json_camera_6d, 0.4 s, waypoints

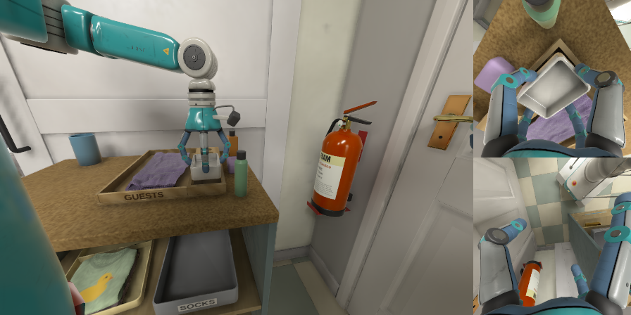R 296 -5 124, 1 94 33, -73 -22 64, 98, tips 0 -56 123, 96 0 108, 0 56 123, -96 0 108. L -77 5 395, 0 94 34, 17 34 -93, 90, tips 0 51 123, 38 0 123, 0 -52 123, -38 0 123. Base. Head 43 20. Camera 208, 0 -94 -34
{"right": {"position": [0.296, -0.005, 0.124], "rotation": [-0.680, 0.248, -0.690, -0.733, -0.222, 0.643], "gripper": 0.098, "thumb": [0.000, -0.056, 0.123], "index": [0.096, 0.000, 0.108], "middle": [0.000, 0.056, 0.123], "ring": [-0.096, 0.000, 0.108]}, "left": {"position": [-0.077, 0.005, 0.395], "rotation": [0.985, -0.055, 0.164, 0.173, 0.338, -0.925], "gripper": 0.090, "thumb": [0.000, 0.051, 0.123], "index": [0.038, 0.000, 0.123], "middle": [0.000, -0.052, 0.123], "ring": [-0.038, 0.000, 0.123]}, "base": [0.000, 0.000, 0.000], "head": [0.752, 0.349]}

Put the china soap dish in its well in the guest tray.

{"right": {"position": [0.296, -0.005, 0.124], "rotation": [-0.680, 0.248, -0.690, -0.733, -0.222, 0.643], "gripper": 0.098, "thumb": [0.000, -0.056, 0.123], "index": [0.097, 0.000, 0.108], "middle": [0.000, 0.056, 0.123], "ring": [-0.097, 0.000, 0.108]}, "left": {"position": [-0.076, 0.015, 0.398], "rotation": [0.985, -0.056, 0.165, 0.174, 0.338, -0.925], "gripper": 0.075, "thumb": [0.000, 0.030, 0.120], "index": [0.011, -0.002, 0.114], "middle": [0.000, -0.021, 0.118], "ring": [-0.011, -0.002, 0.114]}, "base": [0.000, 0.000, 0.001], "head": [0.752, 0.349]}
